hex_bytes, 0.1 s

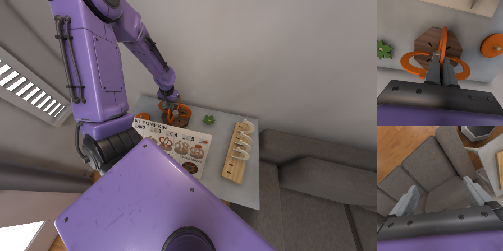R 564 240 -263, 0 100 0, -77 0 64, 94. L -103 568 448, 0 100 0, -97 0 25, 9. Base. Head 40 60. Camera 761, 0 87 50, 100 0 0

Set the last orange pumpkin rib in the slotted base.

8008008008008008000007F87FC821800800800FFB800800800800800
